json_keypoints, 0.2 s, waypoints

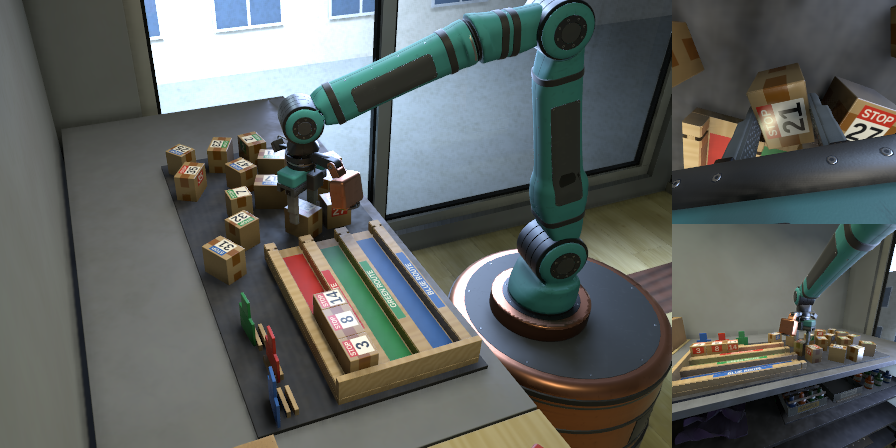R 688 115 62, 0 0 -100, -63 -77 0, 49. Camera 677 1324 852, -4 -83 -56, -100 5 0
{"arm": {"points": [688.0, 114.8, 182.1, 710.1, 141.6, 62.1, 666.1, 87.9, 62.0]}}

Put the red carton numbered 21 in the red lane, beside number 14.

{"arm": {"points": [688.0, 116.5, 215.1, 709.4, 142.8, 95.2, 666.7, 90.6, 95.0]}}
